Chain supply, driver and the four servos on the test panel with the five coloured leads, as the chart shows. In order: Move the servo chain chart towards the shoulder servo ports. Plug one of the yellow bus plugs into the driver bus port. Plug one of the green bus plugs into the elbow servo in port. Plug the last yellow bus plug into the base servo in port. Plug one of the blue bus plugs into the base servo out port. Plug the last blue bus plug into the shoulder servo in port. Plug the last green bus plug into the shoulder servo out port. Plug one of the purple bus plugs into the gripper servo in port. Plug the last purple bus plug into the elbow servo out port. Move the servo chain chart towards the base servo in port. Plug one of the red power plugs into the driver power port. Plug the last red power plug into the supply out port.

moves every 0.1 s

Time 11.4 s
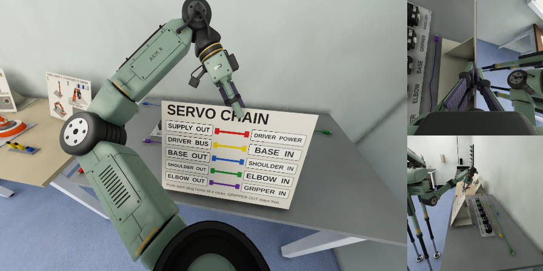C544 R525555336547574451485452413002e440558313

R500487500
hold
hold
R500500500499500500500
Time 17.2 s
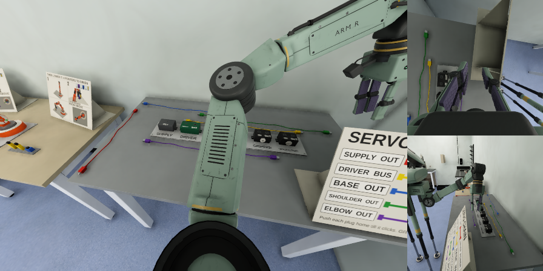C544 R615556338529595486494488401030e517539332

R467515522515497510500
R467515522514497509500e480501503
R468515521513497509500e481503503
R468516521512496509500
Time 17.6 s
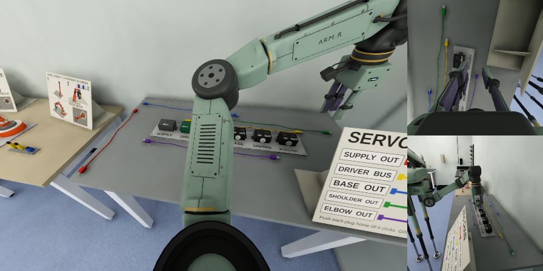C544 R601563347516598508499509400030e508539333

R468515521512496509500
R467515521512495509500
R468515521511495509500e481494496
R469515521509495509500e483493495
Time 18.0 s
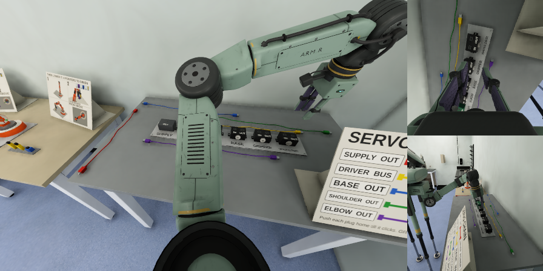C544 R587570356502596526503526404030e499537332

R467516521508495510500
R467516521508495510500
R468515520507495509500
R468515520506494509500e487498497
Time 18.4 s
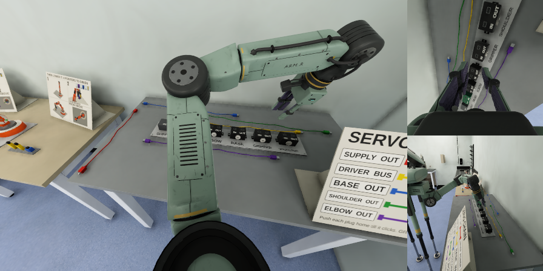C544 R572577366487592537506538408030e492536331

R467515520506494509500e489498497
R468515520505495510500e491499498
R468516520503495510500e493501499
R468516520502495510500e494502500
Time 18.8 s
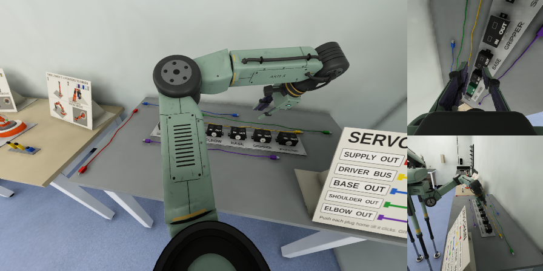C544 R558584375471586542508546411030e488536330

R468515520502495510500e495503501
R468515519501495510500e496504501
R468515519500495510500e497505502
R467515520500495511500e498505502
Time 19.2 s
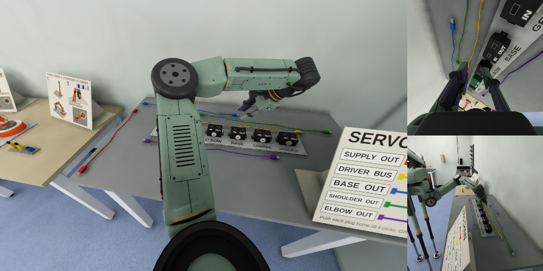C544 R544590383455580540507548413030e486538331

R467516519499496511500e500505503
R468515519498496511500
R468515519498496511500
R468515519497497512500
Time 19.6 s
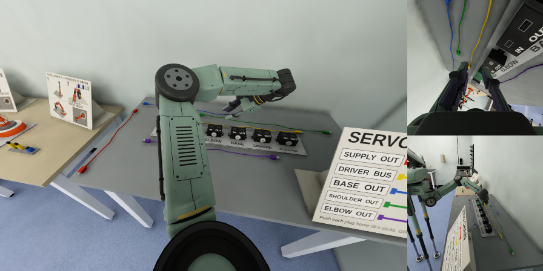C544 R529597392439572534505547412030e485541332

R469515519497497512500
R468515519496498512500e506506504
R467515519495498512500e508503503
R467513519495498512500e507507504
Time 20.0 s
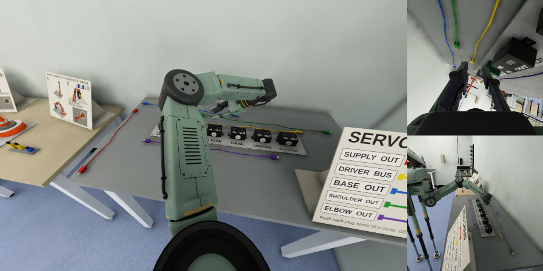C544 R515604400426561527501541409030e488544334

R468513518495499512500e505512506
R468513517495500513500e504513506
R472510515495500513500
R480506511495501512500
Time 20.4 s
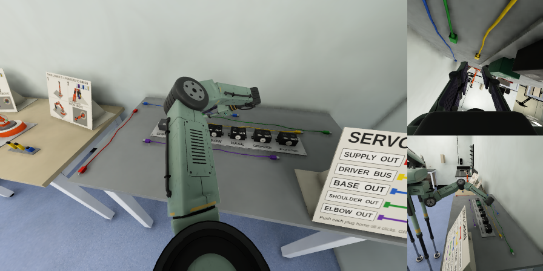C544 R501609408415548521495533406030e490550337

R489502506497501507500
hold
hold
R501501500500500500500
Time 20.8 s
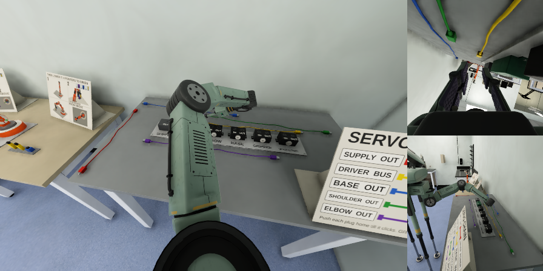C544 R499610409412544521492530405030e491552338

hold
hold
R480509500500499500495
R462518501e478503497
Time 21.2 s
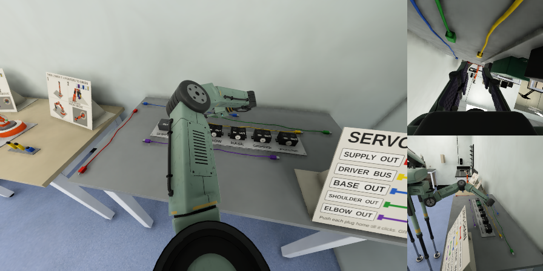C544 R496611410412543520493530405030e489552338

R461520502
R475515503
R488511502500500500500
R495508501
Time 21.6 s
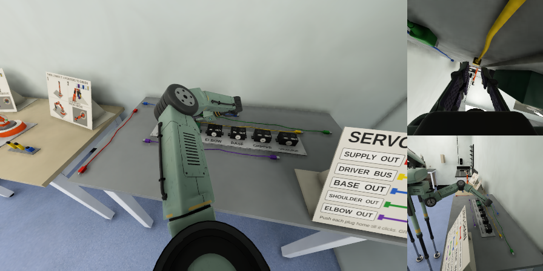C544 R484618411412543520493530405025e483554337

R498505502
R500502502
R501501501
R500502501
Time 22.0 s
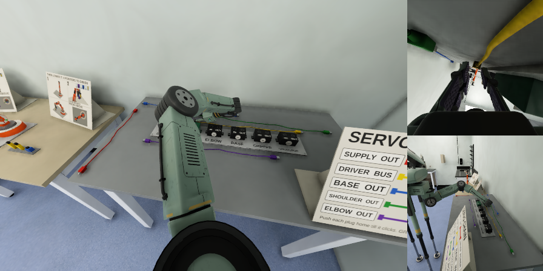C544 R483619411412543520494530405025e483556337

R500503501
R500503500
hold
hold
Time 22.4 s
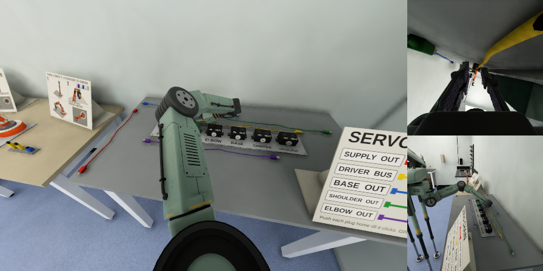C544 R483620411412543520493530405025e483556338

R500500500500500500481
hold
hold
hold
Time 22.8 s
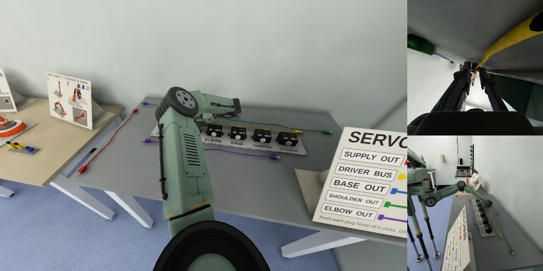C544 R483620411412543520493530405017e483556338

hold
hold
R500500500
hold
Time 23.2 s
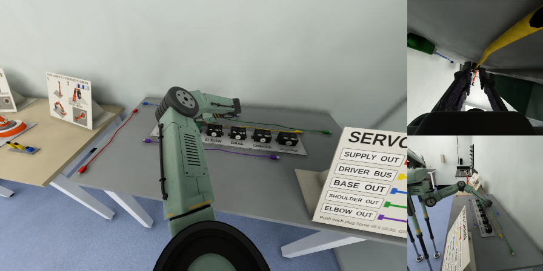C544 R483620411412543520493530405016e483556338

R500499500
R500495500
R500488500
R500476500
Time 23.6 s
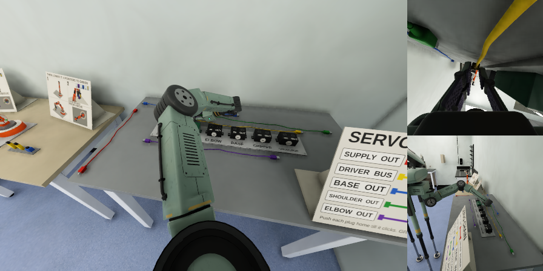C544 R483617411412543520493530405015e483555337

R500469500e500481494
R500478500
R500492500
hold
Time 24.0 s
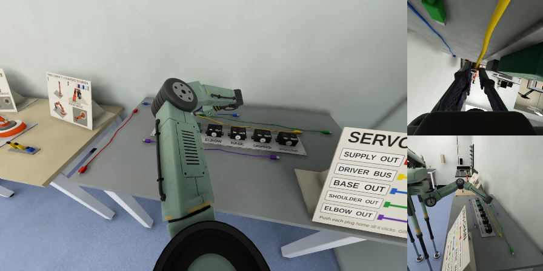C544 R483609411412543520493530405015e483550335

hold
hold
R500494499504495495500
R500488498507491489500
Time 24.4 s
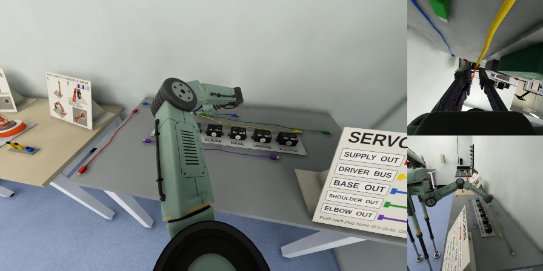C544 R484608411413547517500534406015e482549335

R500483497508490487500
R501482497509490487500
R501481496509490487500
R501481495509490486500e490486491
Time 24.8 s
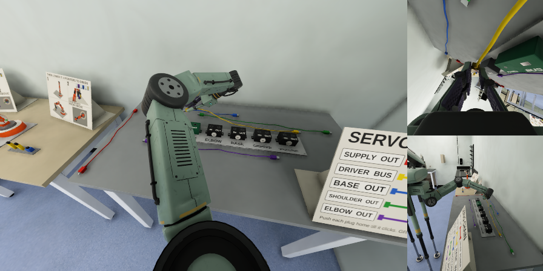C544 R484600409422562512521544412015e478546332

R501481494509490486500
R502481493509490487500
R502482491508489487500
R502484490508490487500
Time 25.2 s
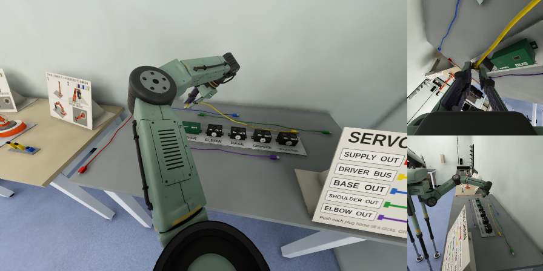C544 R485592406435575510543548424015e472540328

R502484489509490487500
R502485488508490487500
R503487486508490486500e478499488
R504488484509489486500e475503487
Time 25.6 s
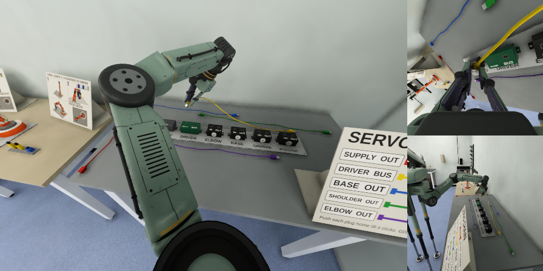C544 R486585400449585512564547438015e463537322

R503491483508489487500
R503495482508490487500
R504500481508490487500
R504504481508490487500e472510484
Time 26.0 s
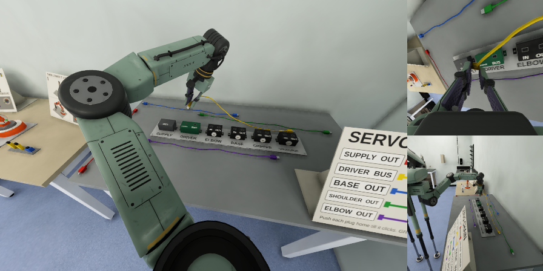C544 R488584392464592517580540455015e453538314

R504509483508490486500e470521487
R504513486508490486500e472522487
R503517490508490486500
R503518493508490487500
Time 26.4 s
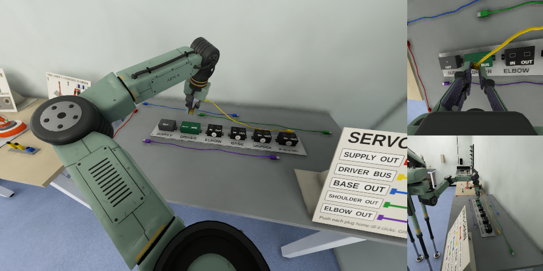C544 R489590387481595525593526473015e440546308

R503520496508490487500
R502520498509490487500
R502520500509490487500
R502520502509490486500e482523484
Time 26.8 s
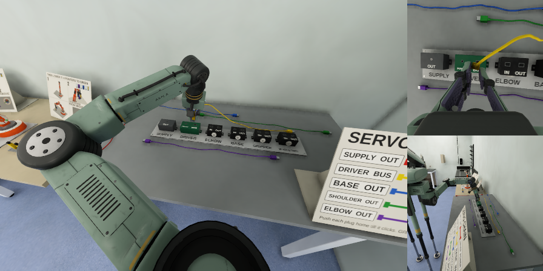C544 R490599386494593536599510490015e431556302

R501516503508490487500
R501512502508491487500
R501506501505494492500
R500502501502498497500
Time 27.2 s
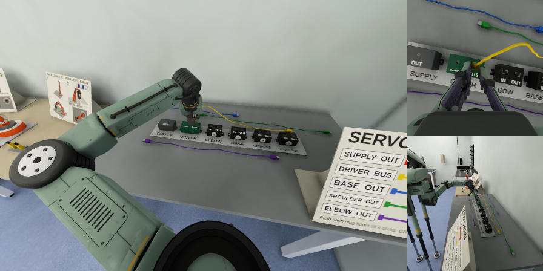C544 R491603387503590544600495502015e426564297

R500500500
hold
hold
hold
R501503500500499500500
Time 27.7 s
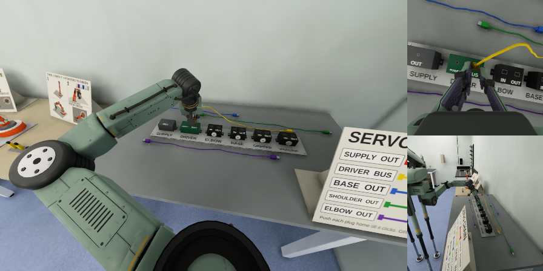C544 R491603387504590544600495501015e426564296

R501507501500498500500
R500507502
R500505503
R500503502
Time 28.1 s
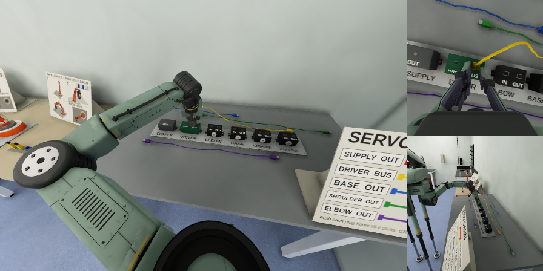C544 R491605387503590544600495503015e426566297

R500503501
R500503500
R500504500
R500504500499502500500
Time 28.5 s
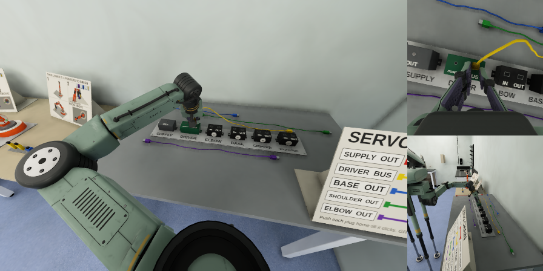C544 R491606388503589545600495503015e426566297

R500505501499504500500
R499504501499505500500
R499503501500505500500
R500502500500503500500
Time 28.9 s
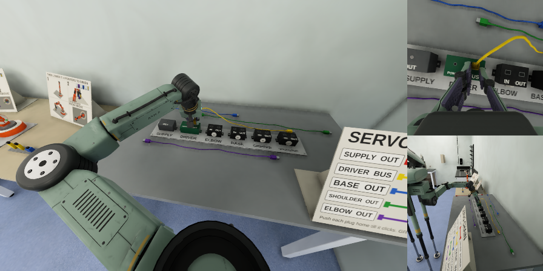C544 R491607388506590544600495497015e425568297

hold
hold
R500503501500505500500
R499505501499508500500e498505498
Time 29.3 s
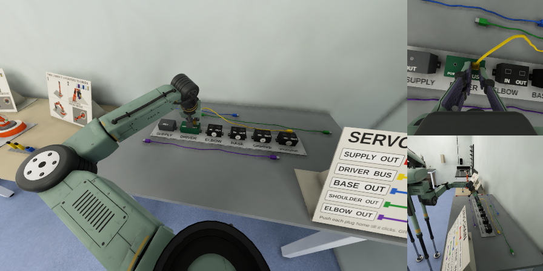C544 R490607388507590544600496493015e425569296

R499508502499506499500e499504499
R500510502
R501513502499501500500
R501514502
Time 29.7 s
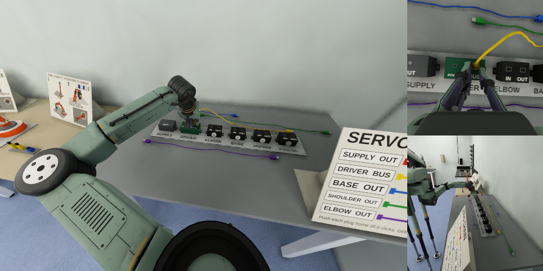C544 R490608388510589544599495488015e424570296

R501513502
R500509502
R500505501499500500500
R500500501
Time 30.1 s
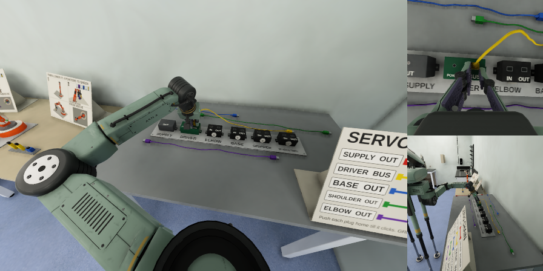C544 R490609388510589544599495488015e424570296

R500499500500500499500
hold
hold
R500499501500500500510
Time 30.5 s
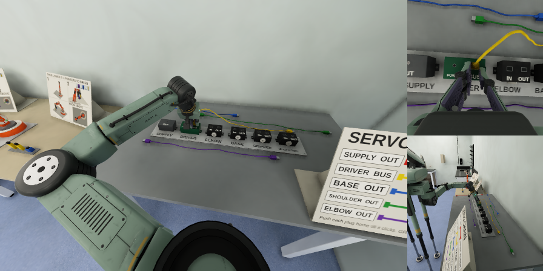C544 R490609388510589544599495488015e424570295

hold
hold
hold
R500499499
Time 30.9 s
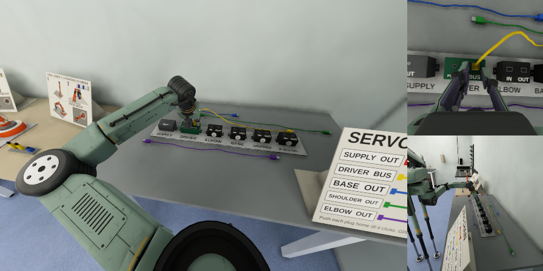C544 R490608388510589544599495488025e424570295

R499484493
R497464485e498481490
R496453483e499474488
R496451486e501475491
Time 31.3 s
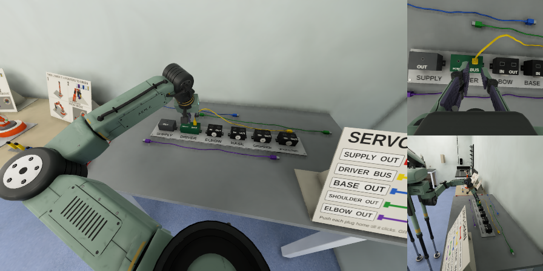C544 R489595383510589544599495488025e424563292

R497450488e503476494
R497452488e504477495
R498467492
R499487497
